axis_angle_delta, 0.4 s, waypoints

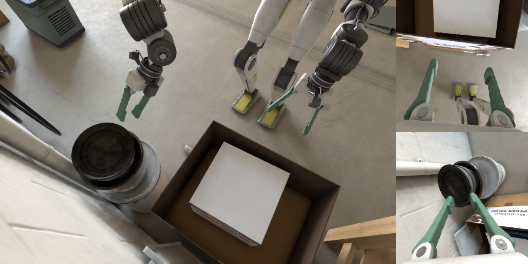R 755 -201 711, 56 -27 -78, -79 12 -61, 42. L 432 220 630, 31 -14 -94, -2 -99 14, 124. Camera 928 238 1311, -36 -32 -88, -59 81 -5

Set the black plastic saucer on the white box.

right position: 0.3 0.0 -5.5; rotation: -0.34 -0.94 0.00 0.7
left position: 0.2 0.0 -5.6; rotation: 0.43 -0.90 -0.04 0.5
